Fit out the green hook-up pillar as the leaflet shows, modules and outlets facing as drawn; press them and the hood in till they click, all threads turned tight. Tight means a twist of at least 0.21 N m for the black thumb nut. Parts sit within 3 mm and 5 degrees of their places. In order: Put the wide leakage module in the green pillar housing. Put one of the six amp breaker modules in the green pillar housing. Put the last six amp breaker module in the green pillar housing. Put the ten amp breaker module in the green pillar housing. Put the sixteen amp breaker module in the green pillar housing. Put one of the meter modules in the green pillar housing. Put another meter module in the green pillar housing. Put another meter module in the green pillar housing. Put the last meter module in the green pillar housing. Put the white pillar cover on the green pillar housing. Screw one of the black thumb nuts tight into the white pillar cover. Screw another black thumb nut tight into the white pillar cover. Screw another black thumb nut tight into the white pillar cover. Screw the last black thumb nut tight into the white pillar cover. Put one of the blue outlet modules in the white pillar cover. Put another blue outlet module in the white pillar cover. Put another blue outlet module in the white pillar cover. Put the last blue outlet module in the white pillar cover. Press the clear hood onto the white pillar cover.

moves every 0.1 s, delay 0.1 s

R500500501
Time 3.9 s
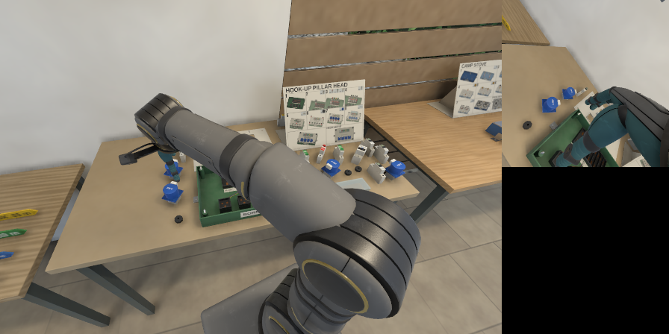C545 R452595349500600500457500590081t513490603i518589604m503590605e525550276

B500496497
B499484490
B499469480
B498456470
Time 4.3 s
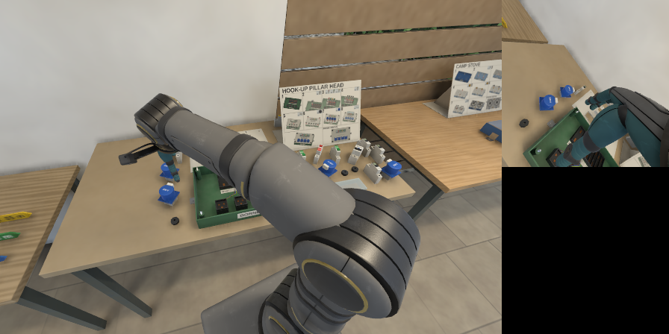C545 R452595349501600500457500590081t513490603i518589604m503590605e525550275

B497447464
B496442461
R501499500 B496442461
B497447464
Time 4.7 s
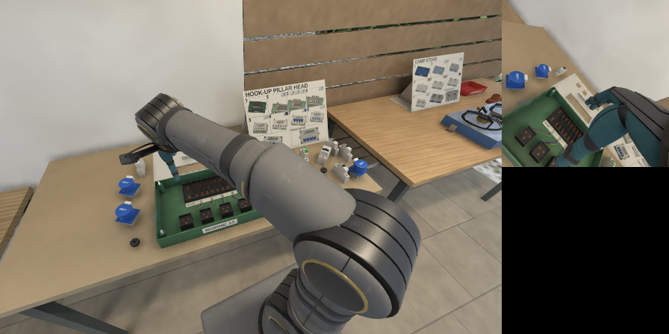C545 R452595349500600500457500590081t513490603i518589604m503590605e522550274

B498456470
B498469479
B499484489
hold
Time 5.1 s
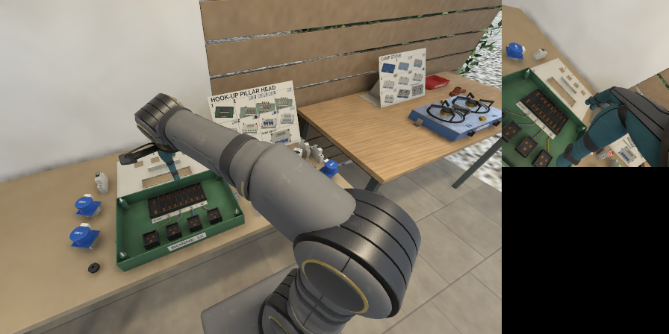C546 R452595349500600500457500590081t513490603i518589604m503590605e524550275

hold
hold
hold
R511500510500502500500t500501500i500499500m500499500
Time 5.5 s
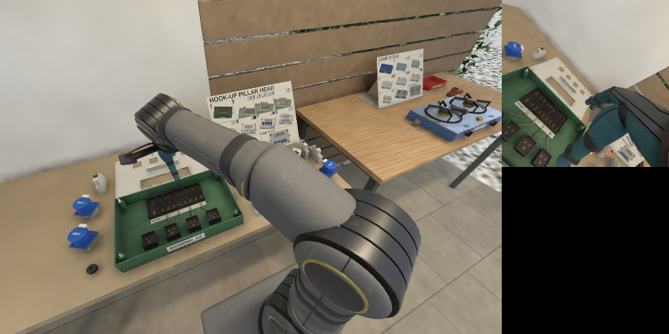C545 R452595349500600500457500590081t513490603i518589604m503590605e526550276

R522500519500504500500t500506501i500494501m500493500
R536500531500508500500t500511501i500493501m500488500
R546500540500510500500t500508501i500493501m500490500
R552500545500511500500t500506500i500495500m500495500
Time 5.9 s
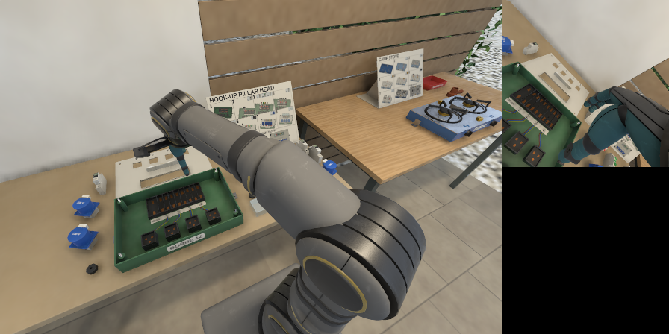C545 R459595355500600500461500592072t513497604i518583605m503581605e526550275

R554500547500511500500t500504500i500496500
R555499548500511500500t500515501i500490501m500496500
R556500548500512500500t500503500i500499500m500499500
R556500548500512500500t500497500
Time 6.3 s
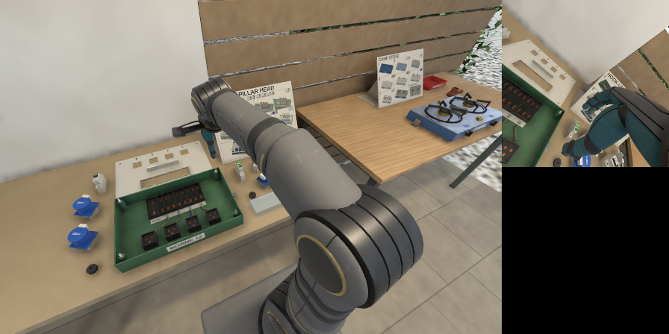C545 R475595370500600500473500596057t513507605i518575606m503577605e526550277

R556500548500512500500
R556500548501512500500m500501500
R556500548501512500500
R556500548501512499500
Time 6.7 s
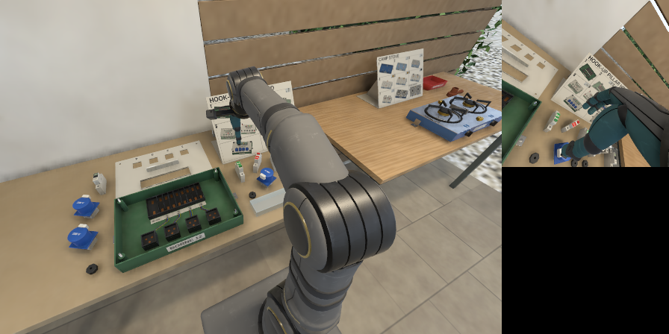C545 R495595387499600500487500599064t513501605i518578605m503578605e522551286

R555501548500512499500
R555504548500512499500
R555507547500512500500
R555510547501511500500
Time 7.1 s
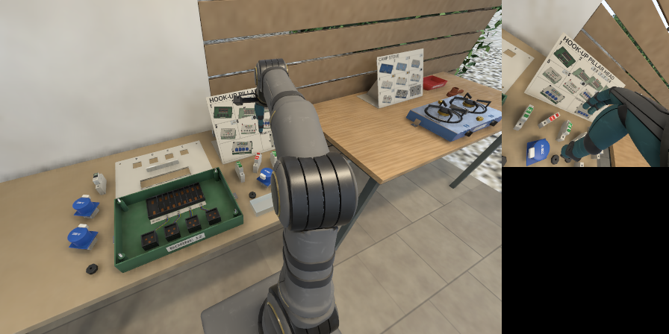C545 R510596400500600499499501600064t513501605i518578605m503578605e520553295

R555513546501511500500
R553518545501511500500
R552524544501512500500
R550531543501512500500
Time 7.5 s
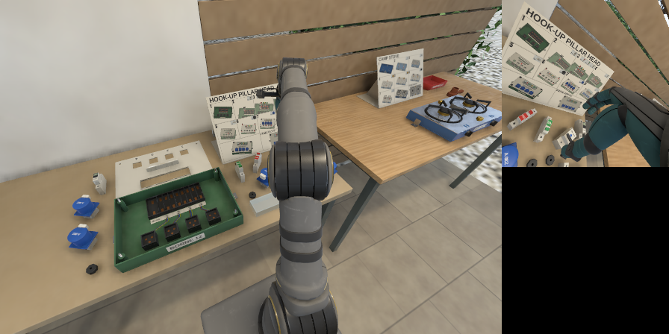C545 R527600414500600499511501599064t513501605i518578605m503578605e519559309

R547537541501512500500
R542544537501512500500
R538551533501512500500
R532558527501512499500
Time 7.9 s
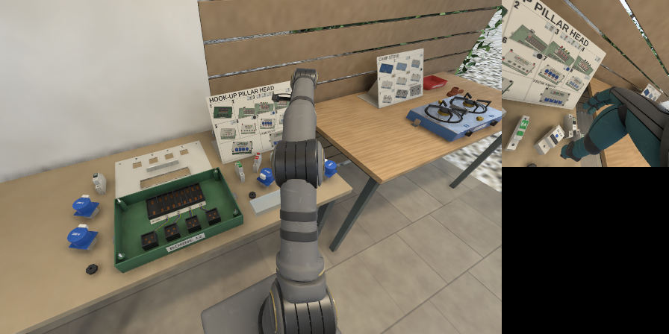C545 R542612427499600500524501597064t513501605i518578605m503578605e523569323

R525563522500511499500
R518567516500511500500
R512567511501511500500
R508559506501509500500
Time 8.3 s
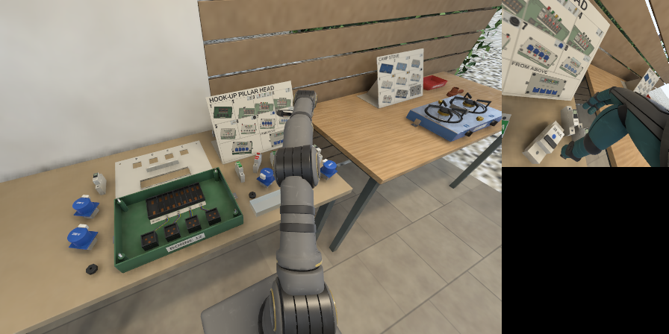C545 R550635435500600499537501593064t513501605i518578605m503578605e525582333

R503547503501507500500
R501530501
R500516500
hold
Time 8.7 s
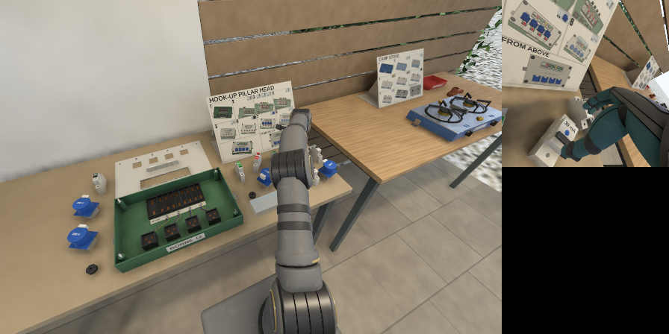C545 R551646435500600500543500590064t513501605i518578605m503578605e524586335

hold
hold
hold
R500503498t500501500i500498500m500497500
R500508497499499499500t500504500i500496500m500495500
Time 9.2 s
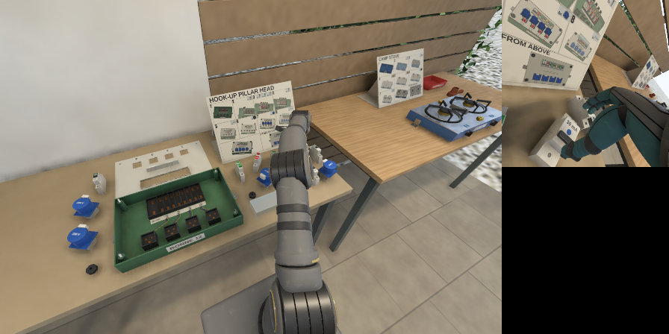C545 R551647435500600500543500590064t513501605i518578605m503578605e524586335

R500518497i500496500m500495500
R500525498i500496500m500495500
R500527499t500503500i500496500m500495500
R500524500t500503500i500496500m500495500
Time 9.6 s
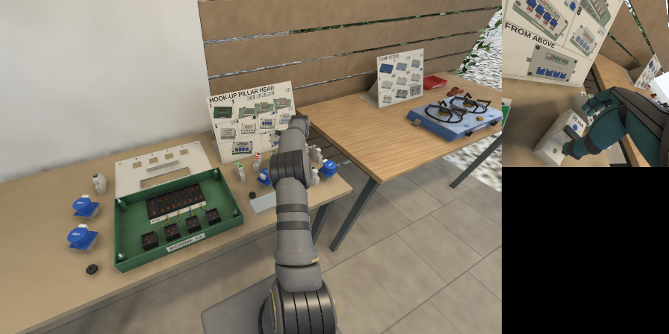C545 R551653434500600499542500591056t513504605i518573605m504572605e523587336

R500515500t500503500i500495500m500495500
Rt500503500i500495500m500495500
Rt500503500i500495500m500495500
Rt500504500i500495500m500495500
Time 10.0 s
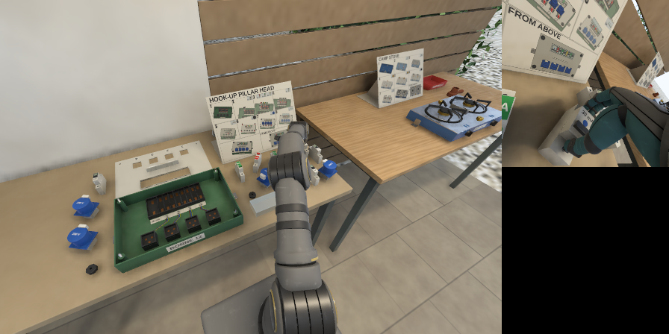C545 R551658434501600499542500591047t513507605i518567605m504566605e523589337

R500500500i500495500m500495500
Rt500499500i500495500m500499500
Rt500500499i500499500
Rt500509499i500495499m500497499
Rt501519498i500491498m500494498
Rt501524497i500487497m500492498
hold
Rt502524496i499485497m500490498
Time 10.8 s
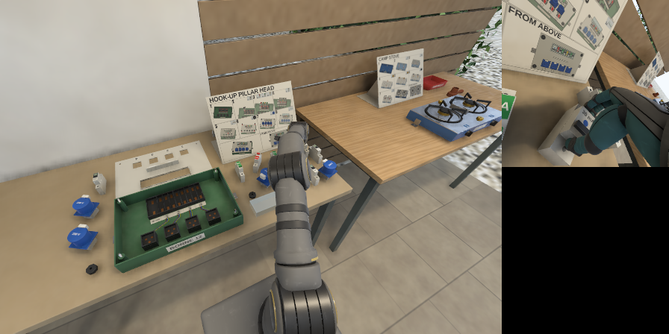C545 R551658434500600499542500591040t513510605i518562605m503563605e523589337

R500497500
R500486500
R500471500
R499452500501499500500
R495440498500498500500
